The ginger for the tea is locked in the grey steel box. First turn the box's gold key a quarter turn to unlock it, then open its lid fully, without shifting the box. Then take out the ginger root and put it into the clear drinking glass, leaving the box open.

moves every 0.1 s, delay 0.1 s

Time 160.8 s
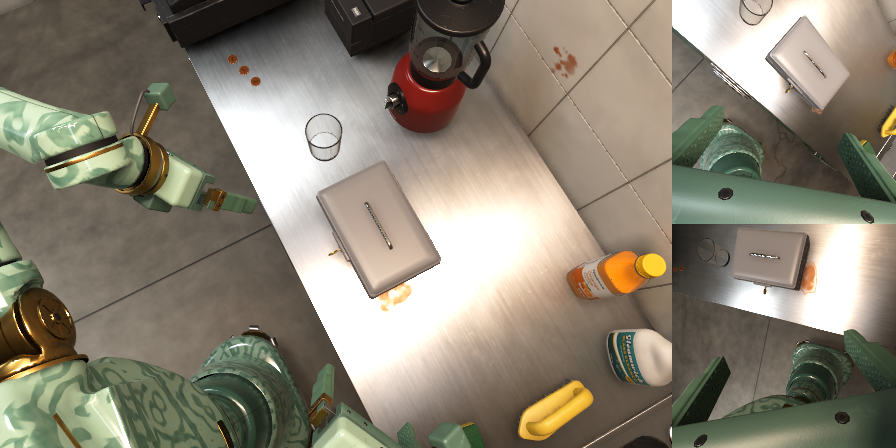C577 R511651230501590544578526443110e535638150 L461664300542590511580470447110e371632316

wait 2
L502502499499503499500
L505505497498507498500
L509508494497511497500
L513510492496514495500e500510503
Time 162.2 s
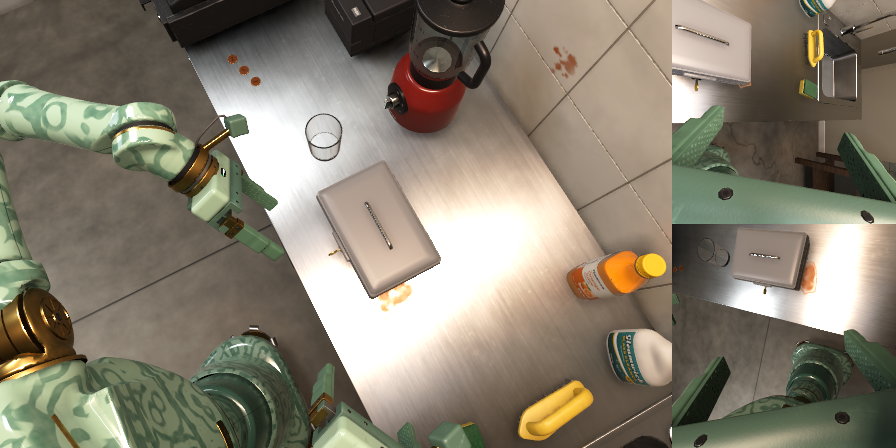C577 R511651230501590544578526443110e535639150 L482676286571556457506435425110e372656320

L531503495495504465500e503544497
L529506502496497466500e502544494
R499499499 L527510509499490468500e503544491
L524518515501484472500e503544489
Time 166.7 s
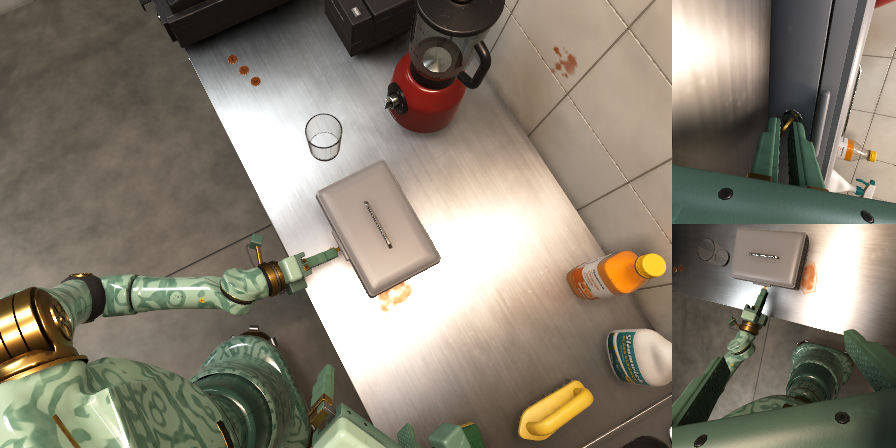C577 R511651230501590544578526443110e535638150 L500753291584537540536407508010e382728267

L497502501468485485500
L498503501476489490500
L498503501486493495500
hold
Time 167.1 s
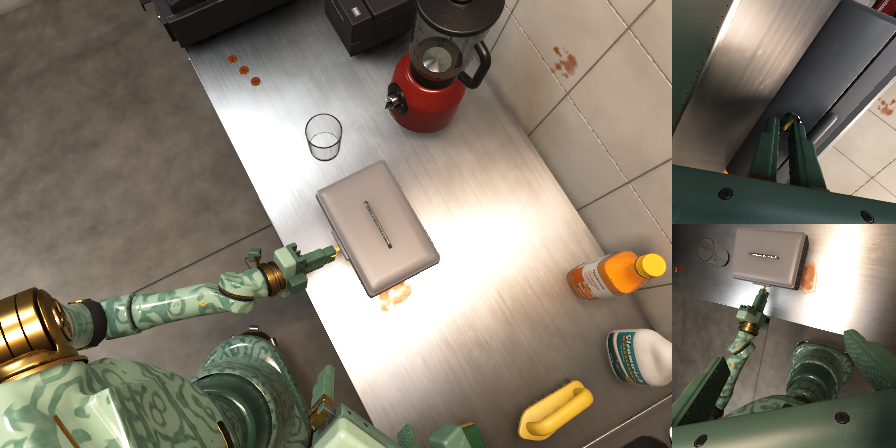C577 R511651230501590544578526443110e535638150 L500752291584535541512414550011e383731253

hold
L499502501503502505510
L500501500509504507505
L502499498513506508500
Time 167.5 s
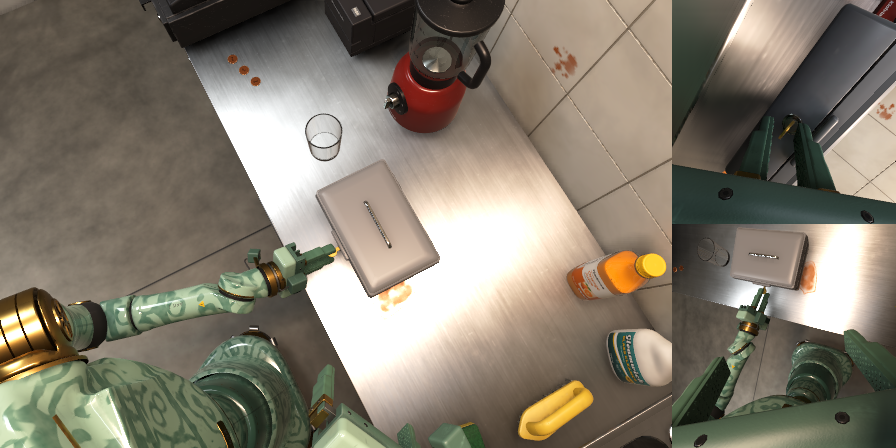C577 R511651231501590544578526443110e535638150 L500753292583537542516412545016e383731255

L503499494515507509500
L505499491516507509500
L507500490516507508500
L509500492510505505500
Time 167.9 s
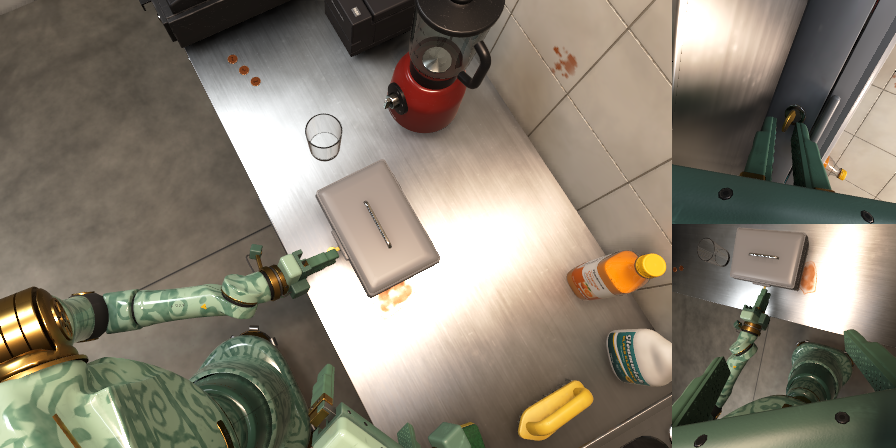C577 R511651230501590544578526443110e535638150 L502753289583537542531407522016e384730259

L509499494505502503500
L508499497
L506499500
L503497501
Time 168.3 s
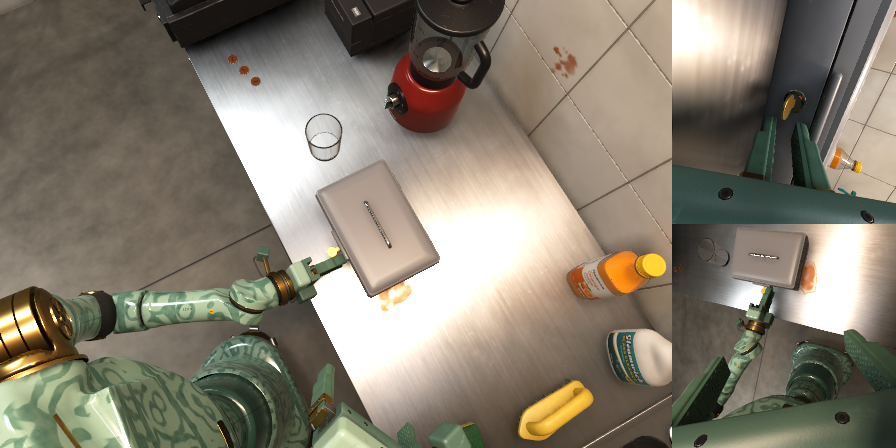C577 R511651230501590544578526443110e535638150 L505753288583538542533407517016e387731259

L501494501
L500488500
L501482501
L503477501
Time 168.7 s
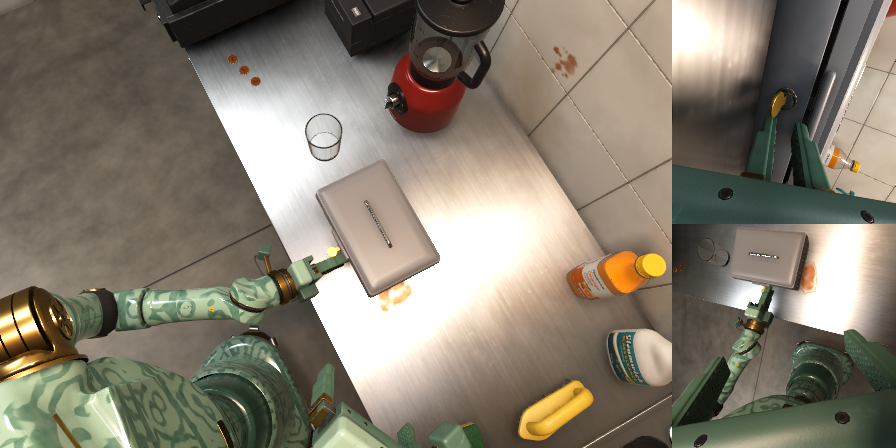C577 R511651230501590544578526443110e535638150 L505749288582538542534407518016e388731260

L504473501
L507469503500501499500
L509466504
L512464506
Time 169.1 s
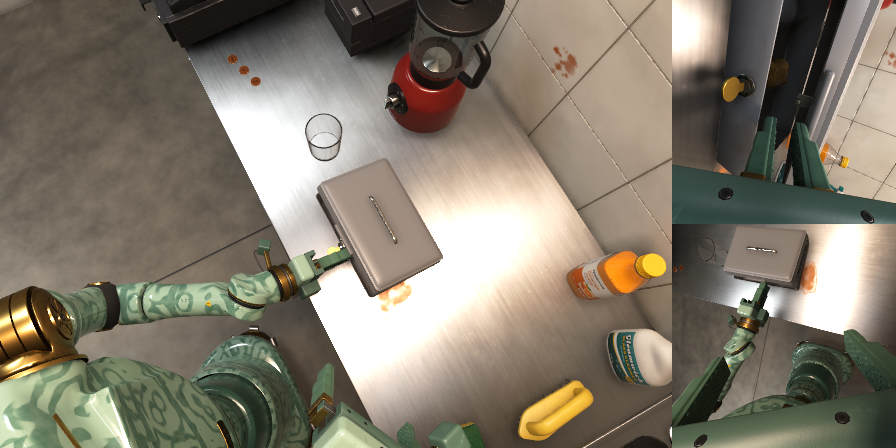C577 R511651230501590544578526443110e535638150 L507738289583538541533407517016e390731263

L515466507
L518467508
L520469509
L522471510
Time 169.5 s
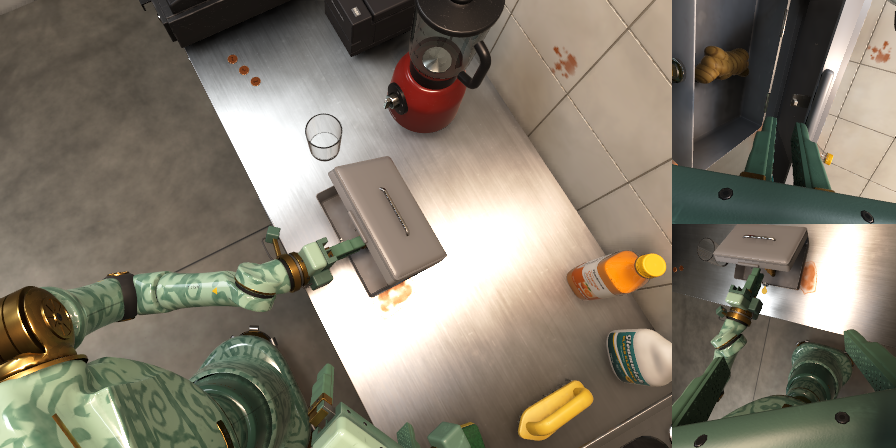C577 R511651231501590544578526443110e535638150 L515723293583538542533407517016e402731269

L524473512
L526476513
L527479513
L528483514
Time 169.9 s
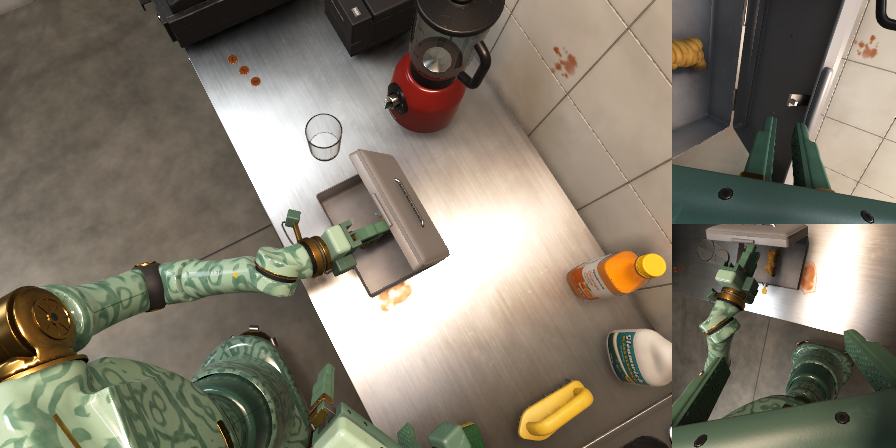C577 R511651230501590544578526443110e535638150 L525714298583538542534407517016e416728273

L528486514
L526490513
L524492512
L521495511499500499500
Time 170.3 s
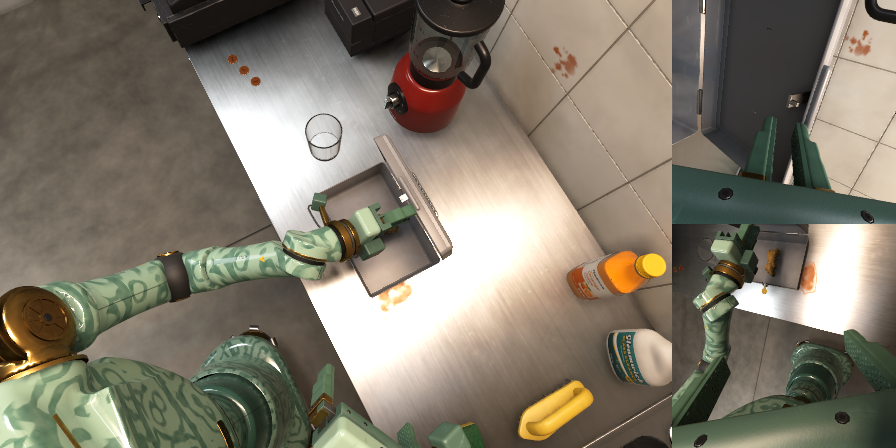C577 R511651230501590544578526443110e535638150 L536709303583537542534407517016e425724277

L519496510
L515498508
L511498505
L505499502
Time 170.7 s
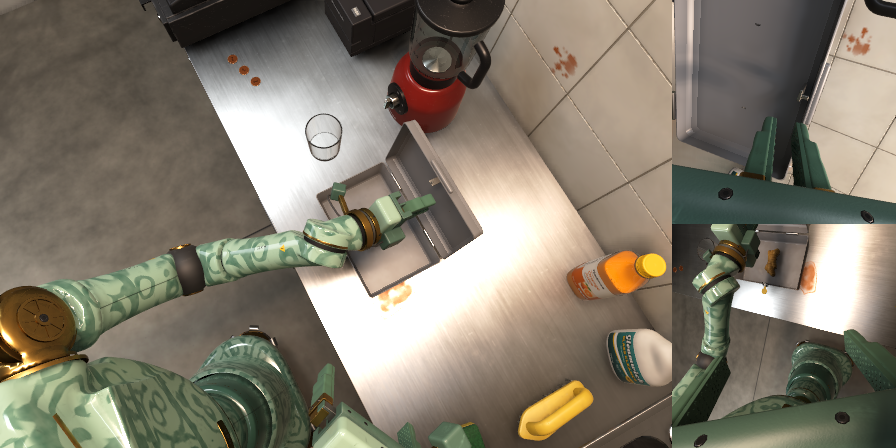C577 R511651230501590544578526443110e535638150 L543708307583537541533407517016e432720279

hold
hold
hold
hold
L497501499502501503500
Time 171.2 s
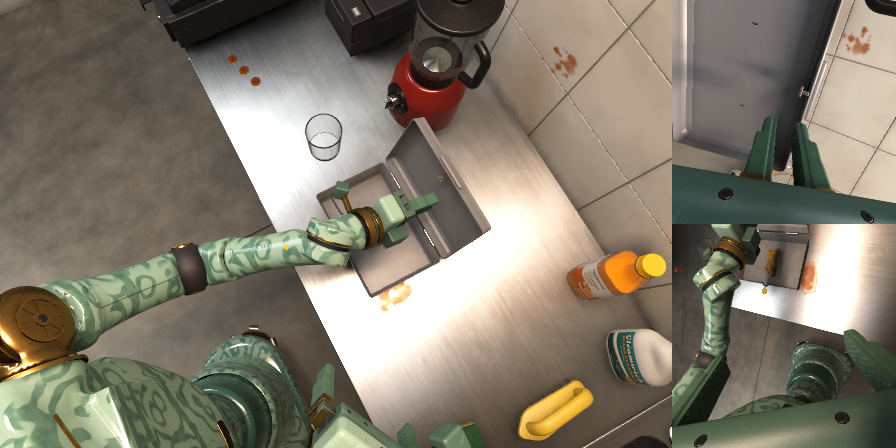C577 R511651230501590544578526443110e535638150 L544708307583537541533407517016e433720279

L494502498505504506505
L488504496510507510500
L483508494514511514511e487498515
L479511493518515518500e484496520
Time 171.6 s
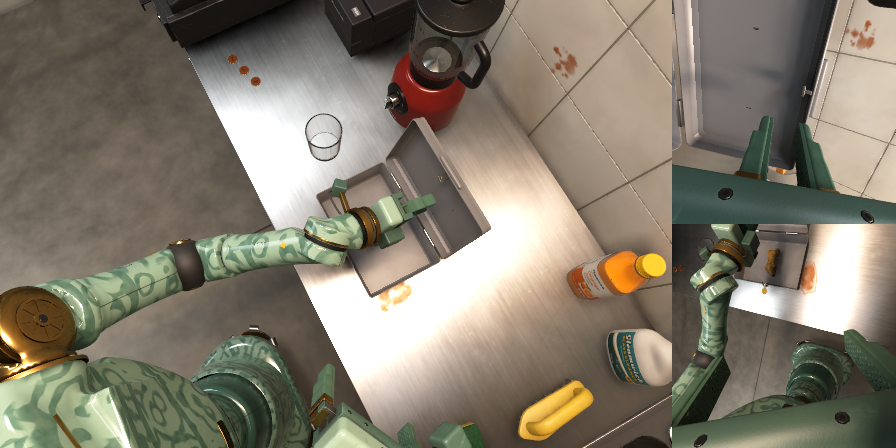C577 R511651230501590544578526443110e535638150 L541710306582542540543410505031e430719284

L478513493520517520509
L478515494520519521500
L479517494520520521510
L480518495520521521500
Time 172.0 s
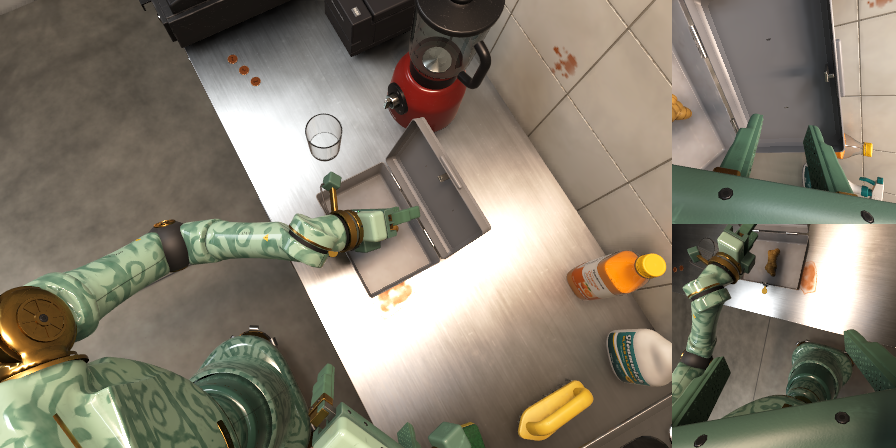C577 R511651230501590544578526443110e535638150 L532716304577554533563429469050e423715294

L481520495519522520510
L481521495518523519500
L481521496517523519504
L482522496517524518500e491488515
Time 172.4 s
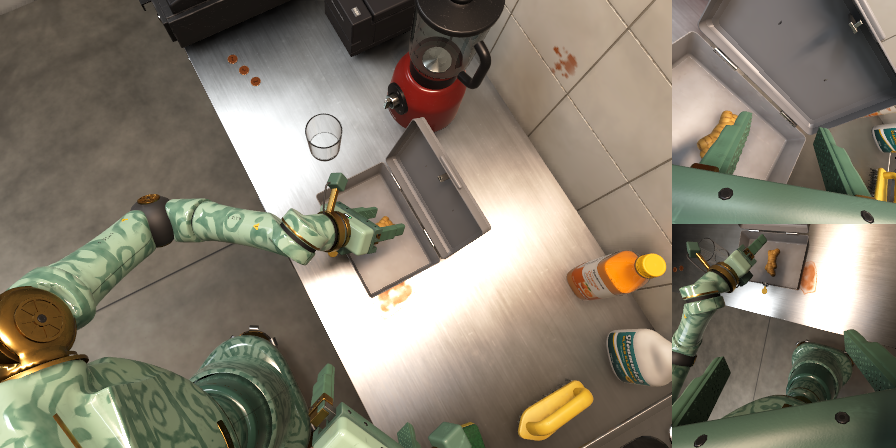C577 R511651230501590544578526443110e535638150 L524724302570566528565458437060e419711301

L482523495516524517500
L482523495514522515500
L483520496511519512500
L487516498507513509500
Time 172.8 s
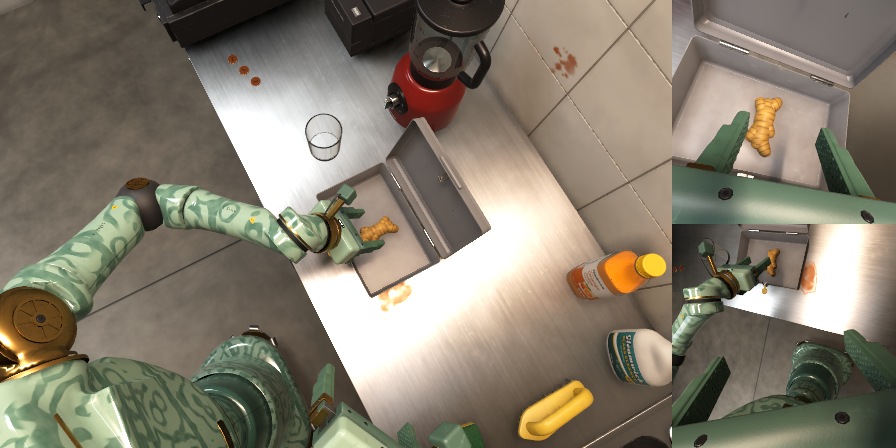C577 R511651230501590544578526443110e535638150 L517733300561576522546489412064e415706306

L491510498504508505500
L496505499
L498502499
hold
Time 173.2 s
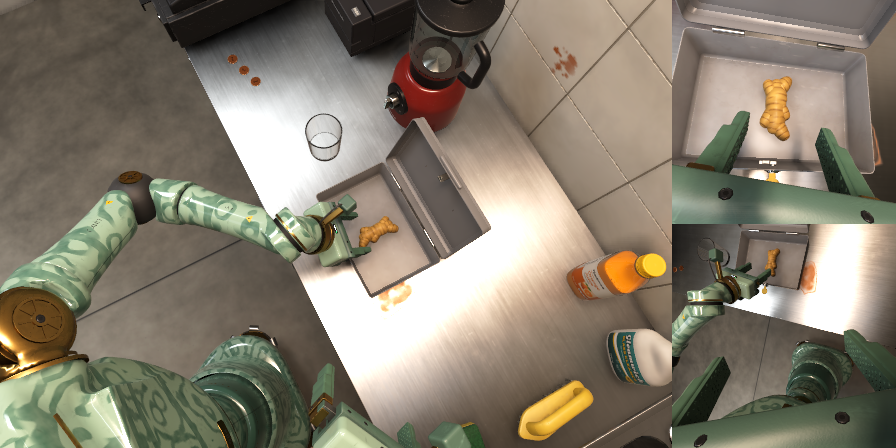C577 R511651230501590544578526443110e535638150 L513738299557580520533499406064e412704308

hold
L501507501500500501497
L503516502500500501495
L504526504500501500500
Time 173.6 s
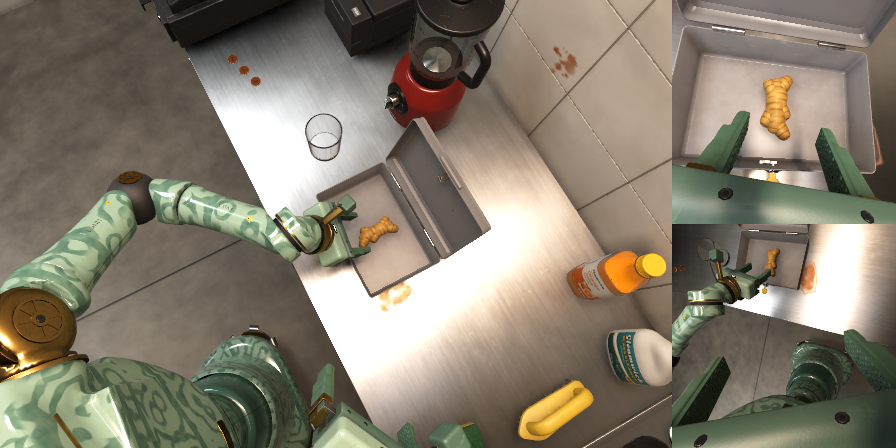C577 R511651230501590544578526443110e535638150 L513740300556580520533500406059e412705308

L505532505500501499497
L505532505
L504527504
L503519502
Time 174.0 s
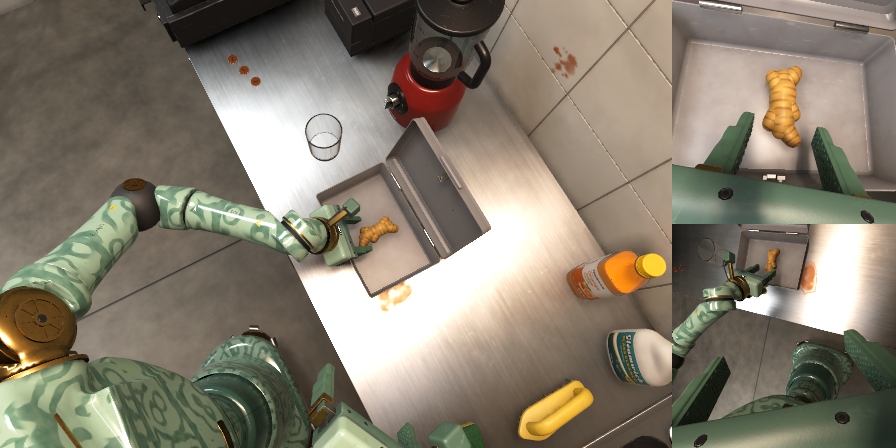C577 R511651231501590544578526443110e535638150 L515752301557580519532499405056e412707306

L503511501
L502505500
hold
hold
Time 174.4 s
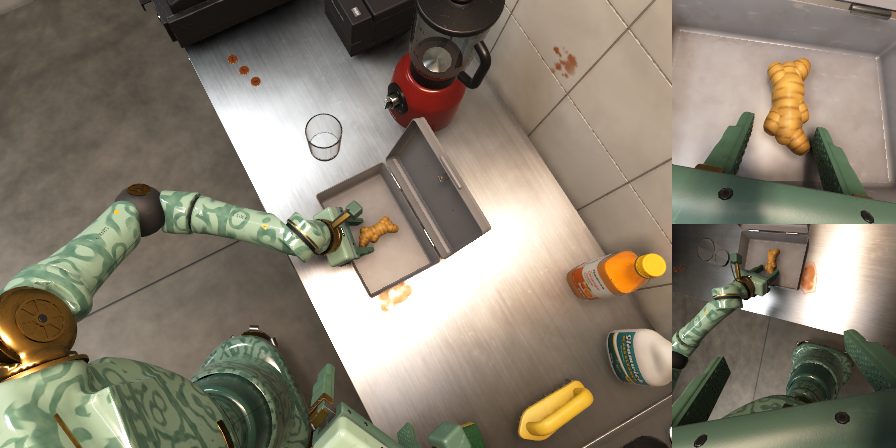C577 R511651230501590544578526443110e535638150 L516758302557580519532499405056e413709304

L499499500501501500496
hold
L500500500500500500500
L500500500500500500496
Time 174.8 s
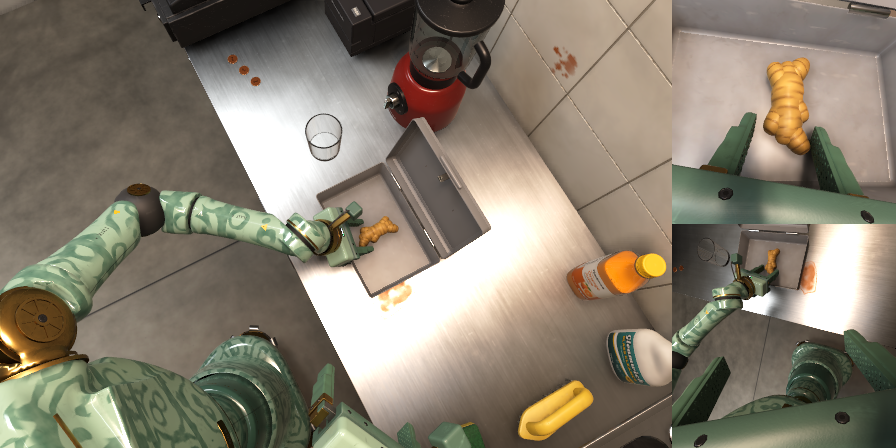C577 R511651230501590544578526443110e535638150 L516758302557580519531500405052e413709304

L500499500500500500500
L499499500500500500496
hold
L500500500500500500496
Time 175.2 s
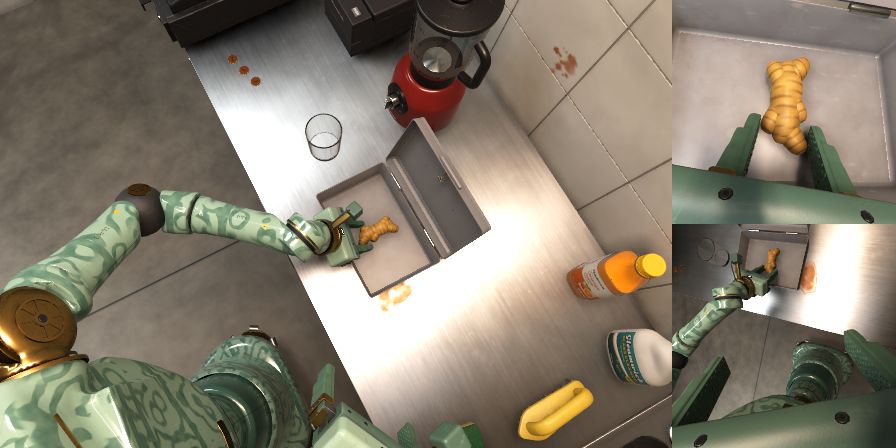C577 R511651230501590544578526443110e535638150 L516758302557580519532500405045e413709304

hold
L500500500500500500496
L500499500
L500495499500500500506
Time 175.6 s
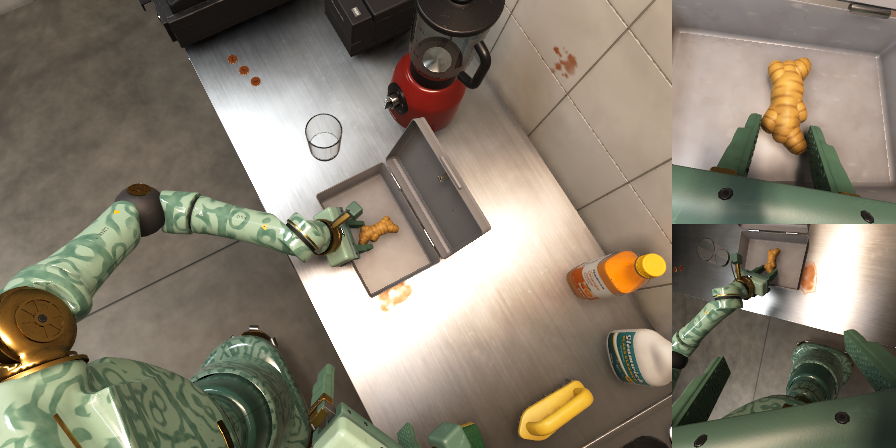C577 R511651230501590544578526443110e535638150 L516758302557580519532500405043e413709304

L500490499
L500480500e500497503
L499470500500500500506e501494505
L499464499
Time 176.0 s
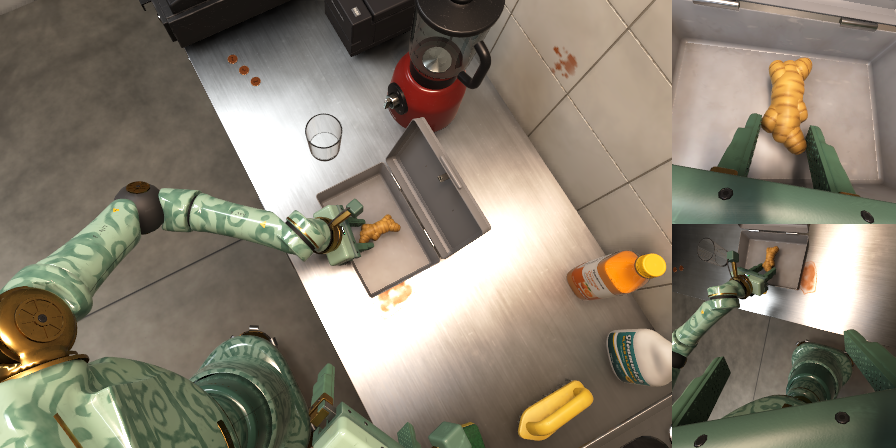C577 R511651230501590544578526443110e535638150 L516750302557580519532500405043e413707305

L500463499
L500469499
L500477500
L500488500
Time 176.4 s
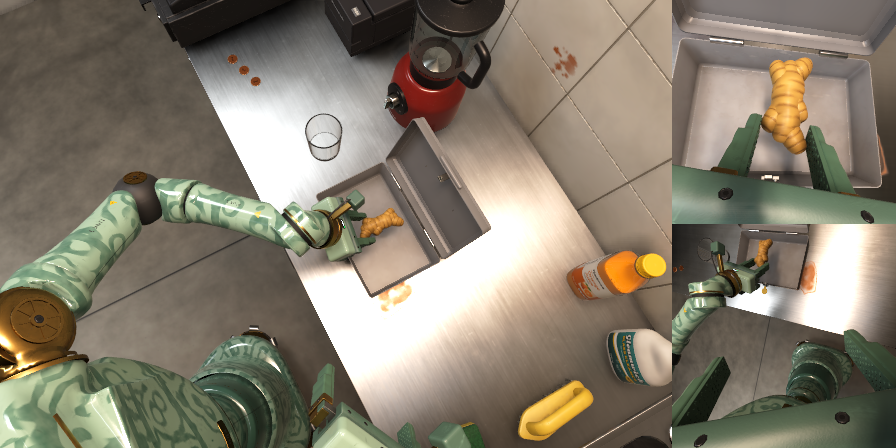C577 R511651230501590544578526443110e535638150 L516738302557580519532500405043e415703309

hold
hold
hold
L498496503498497499500
L497493506495493497500
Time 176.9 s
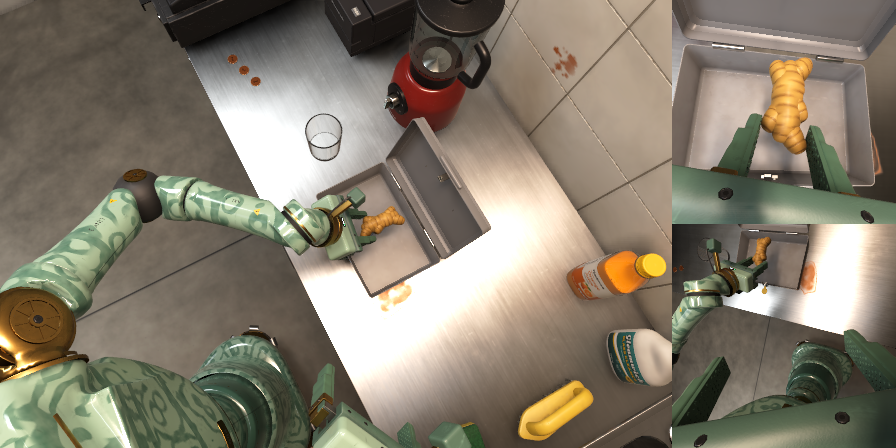C577 R511651230501590544578526443110e535638150 L516736302557580519532500405043e415703309

L495488512490486495500
L493485516486480494500
L492483519482475492500
L491483521480471490500e489503499
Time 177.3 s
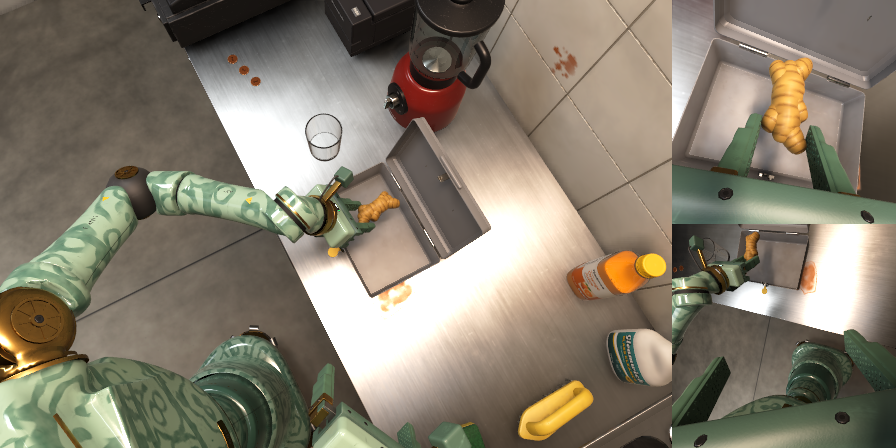C577 R511651230501590544578526443110e535638150 L514730309559578520556478420043e411702310

L491483521479470489500
L491484521478470489500
L491486521478470489500
L491486521478470489500
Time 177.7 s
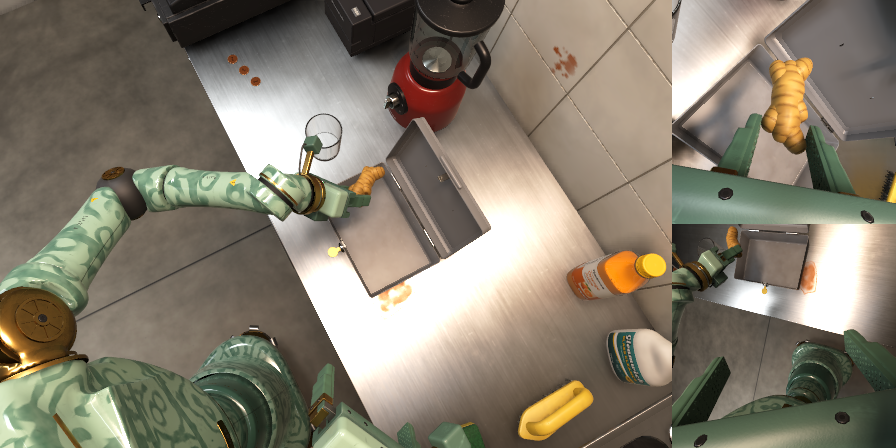C577 R511651230501590544578526443110e535638150 L511725316562576522575451456043e408703310

L491488521478471489500
L492488521478471489500e495506495
L491490521477471488500e495508494
L491491521477472488500e495508494
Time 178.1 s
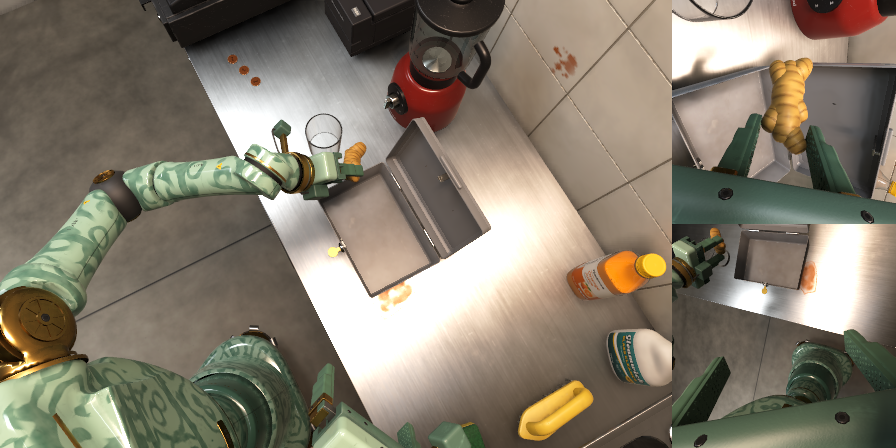C577 R511651231501590544578526443110e535638150 L507720325564573525574433507043e404704309

L491491521476472488500
L492492521476472488500
L491493521476472487500
L491494521476472487500
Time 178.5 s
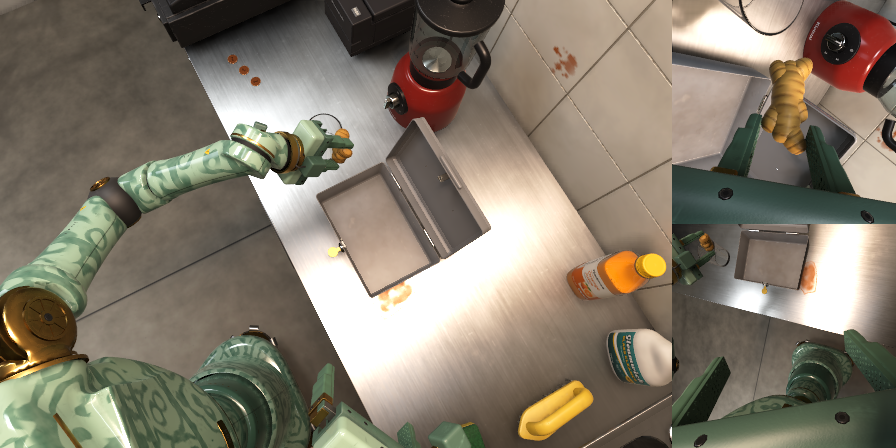C577 R511651230501590544578526443110e535638150 L503716335566570527544435562043e402708306

L491494521476473487500e502510490
L491495521477473487500
L491497521476473486500
L490497523476474486500
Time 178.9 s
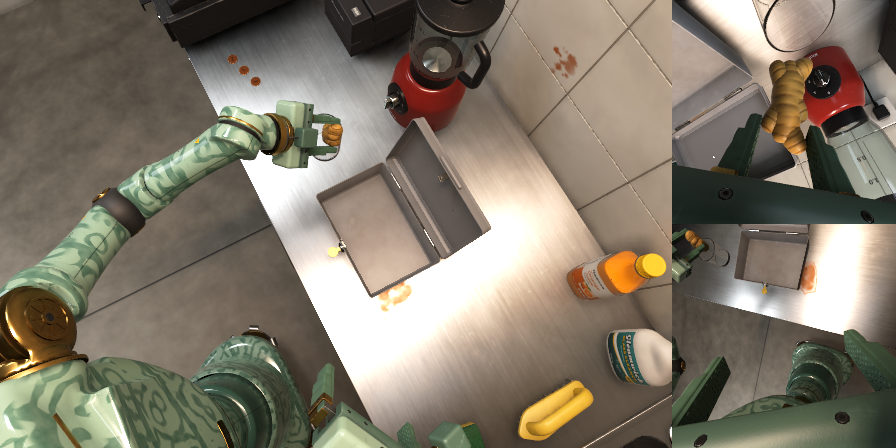C577 R511651231501590544578526443110e535638150 L500715343568567530508453588043e403711303

L490498523479478488500
L490499522484483491500
L492499518490489494500
L494498512494494496500
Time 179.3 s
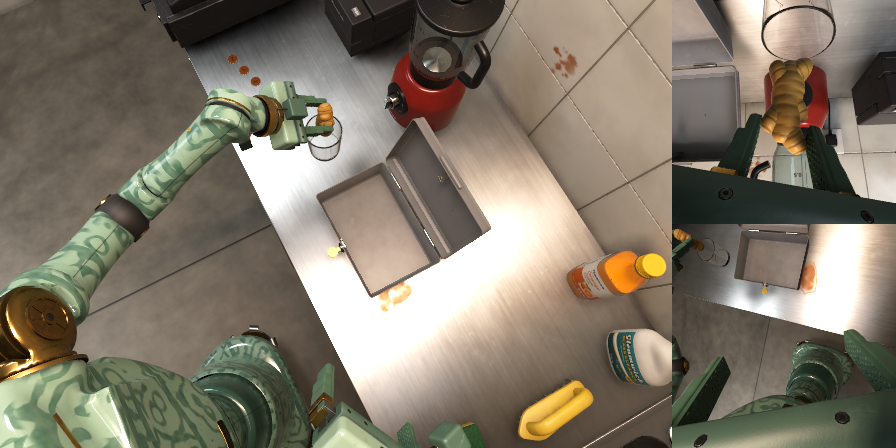C577 R511651231501590544578526443110e535638150 L496714353570565532473482595043e404713301

L497499506
L499499502500499500500
hold
hold
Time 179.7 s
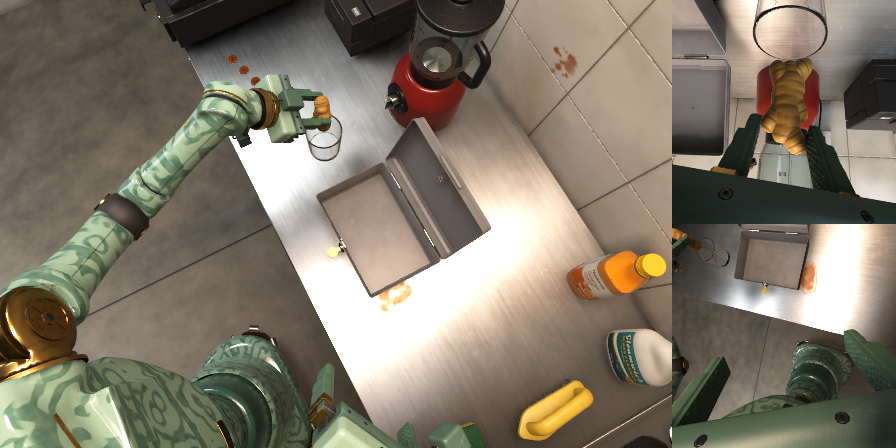C577 R511651231501590544578526443110e535638150 L495714355570564532471484594043e404712301

hold
hold
hold
L500499499
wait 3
L501504499
L503511499
L503521500e503509490
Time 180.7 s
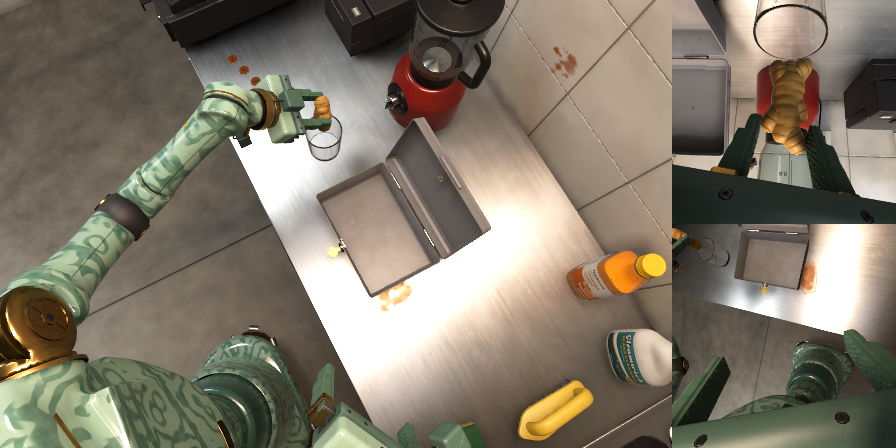C577 R511651231501590544578526443110e535638150 L496714355570564532471484594043e404712301

L502529501
L500533501
L498532501
L497527501
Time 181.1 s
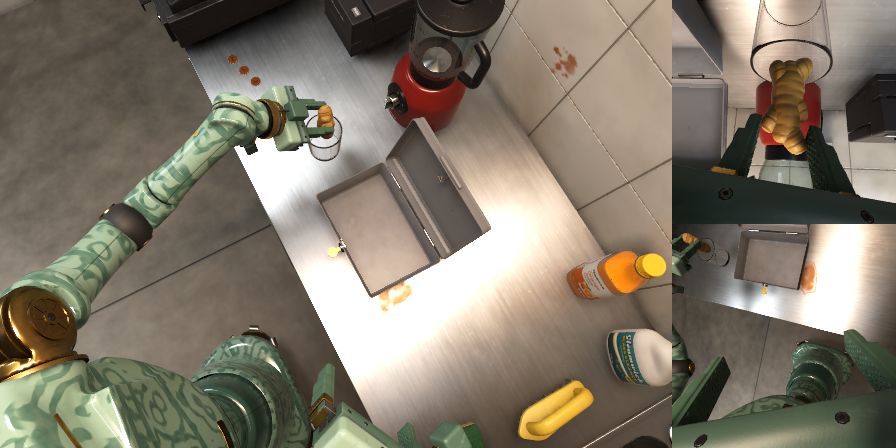C577 R511651231501590544578526443110e535638150 L497727355570564532471484594043e404717296

L498522501
L499515500
L500510499
hold
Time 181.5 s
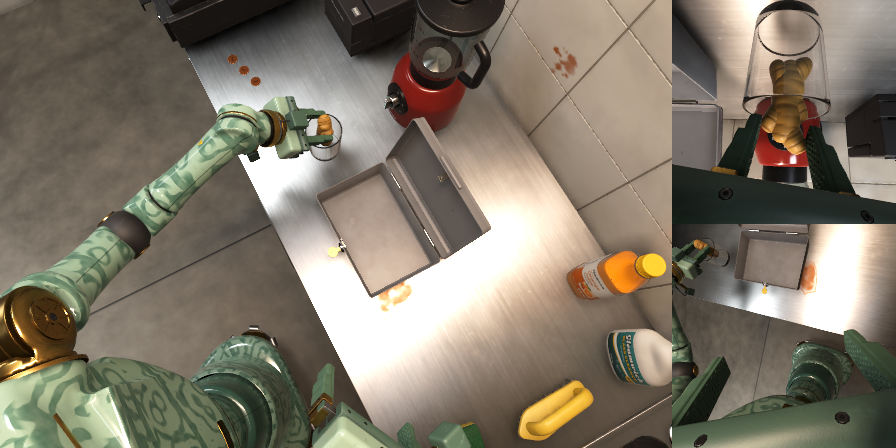C577 R511651231501590544578526443110e535638150 L496736355570564532471484594043e403719294

hold
L499499500
hold
L499499500500499500510
L500499500500499500507
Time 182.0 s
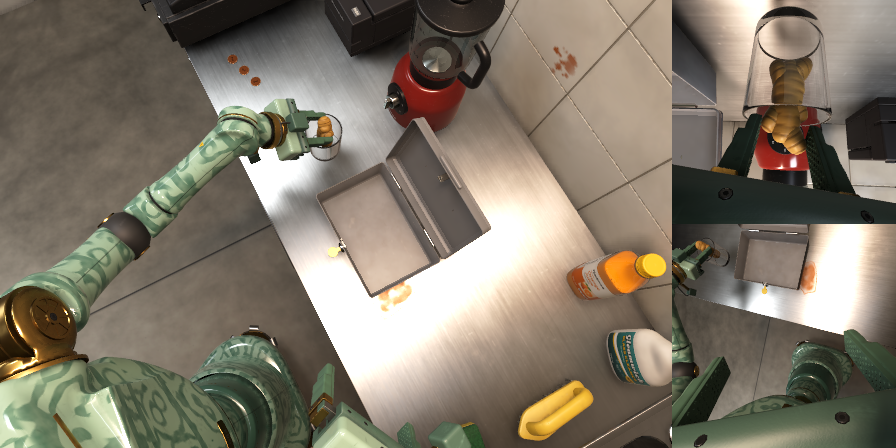C577 R511651231501590544578526443110e535638150 L496736355570564532471484594043e403719294

L500499500500500500500
hold
hold
L500496499
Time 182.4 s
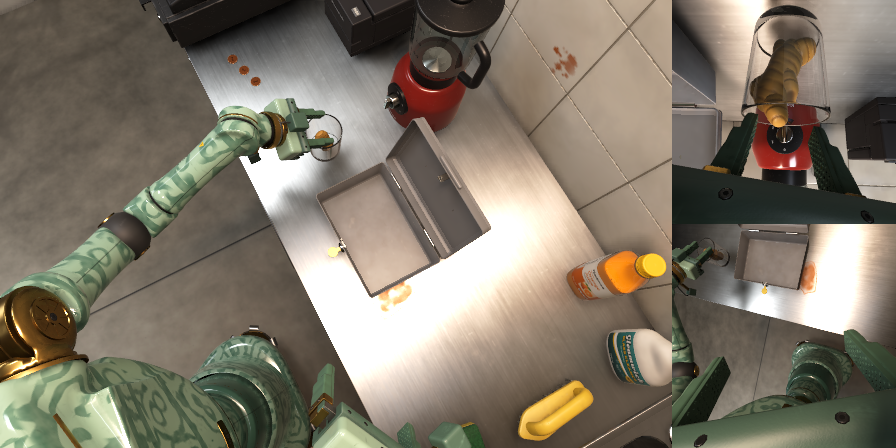C577 R511651230501590544578526443110e535638150 L496736355570564532471484594050e403719294

L499491499
L498485499
L496480498
L490477495
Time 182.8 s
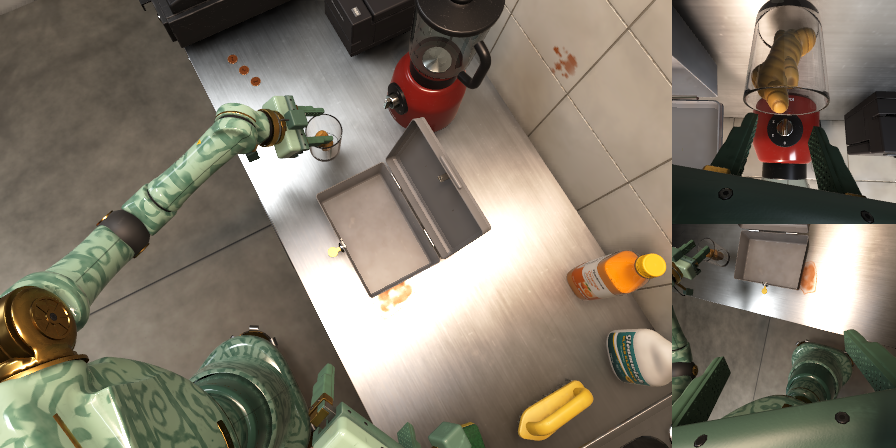C577 R511651231501590544578526443110e535638150 L495731355569564532471484594050e402717295

L483477492e487499501
L480482491
L480488490
L474490488
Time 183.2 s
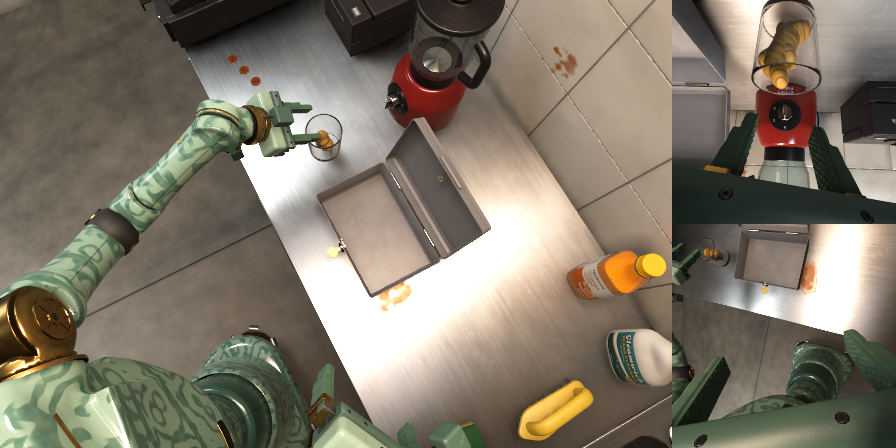C577 R511651230501590544578526443110e535638150 L489724352569564533470484594050e398717296

L469488485500501500525
L470488486
L478491490
L489496495
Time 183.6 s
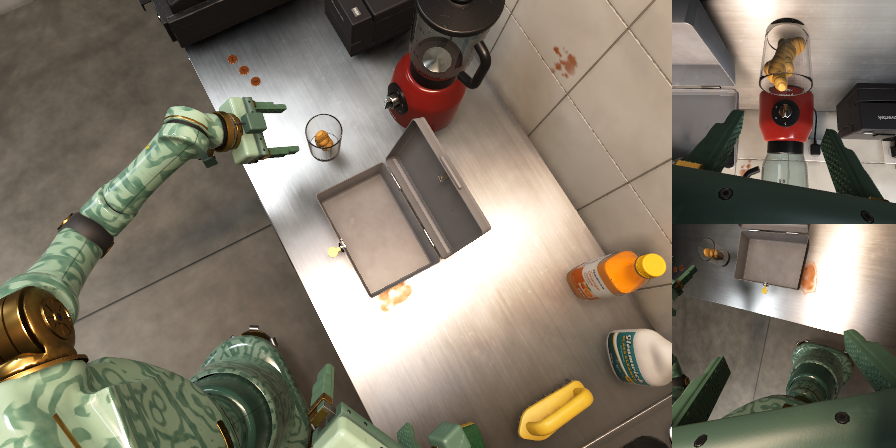C577 R511651230501590544578526443110e535638150 L477719346570564532471484594075e384716293

L497499498
hold
hold
hold
hold
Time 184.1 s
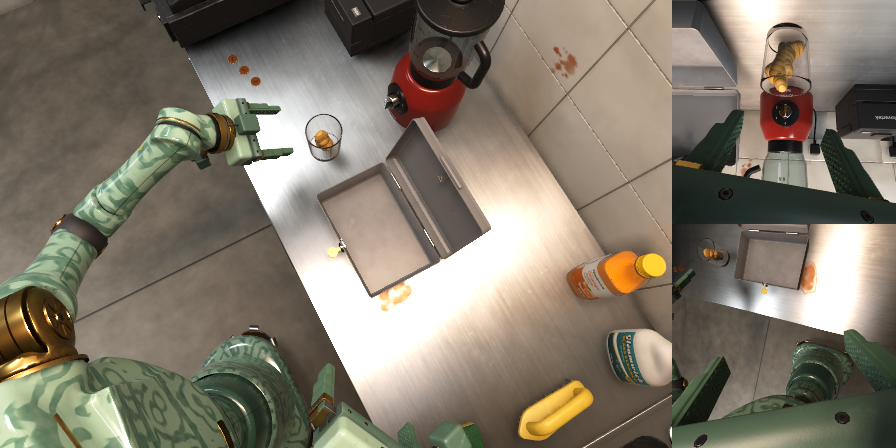C577 R511651230501590544578526443110e535638150 L476719346570564532471485594075e383716293

hold
hold
hold
hold
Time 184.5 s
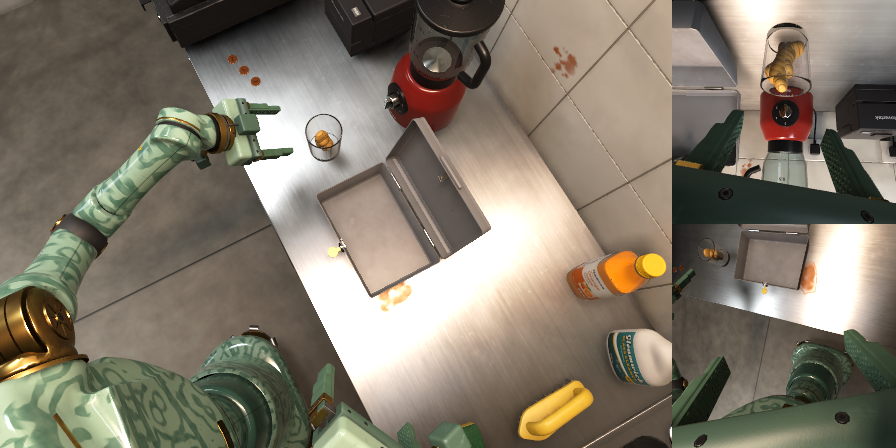C577 R511651230501590544578526443110e535638150 L476719346570564532471485594075e383716293

hold
hold
hold
hold
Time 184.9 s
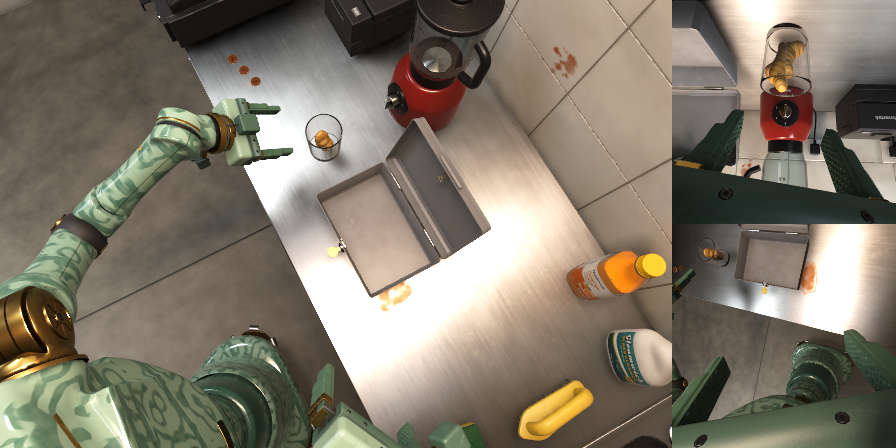C577 R511651230501590544578526443110e535638150 L476719346570564532471485594075e383716293

done
